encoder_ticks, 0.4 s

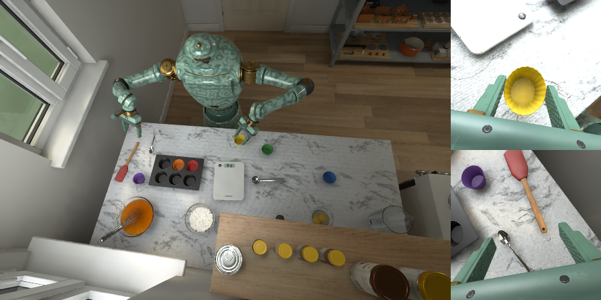R joints 84 71 -42 121 -158 132 12, 517 -392 1014, 47 -17 -86, -36 -93 -1, 91. L joints 118 76 -96 135 -111 65 -1, 476 214 948, 43 -44 -79, -71 -70 1, 57. Torso joints 202. Base. Camera 1008 290 2055, -38 -13 -92, -12 99 -8
3003,2854,1572,3425,252,3545,2187,91,3390,2910,950,3583,785,2791,2039,57,202,0,0,2048

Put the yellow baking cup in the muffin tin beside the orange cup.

3003,2854,1573,3425,253,3545,2187,91,3385,2661,979,3527,670,2828,2269,55,201,0,0,2048
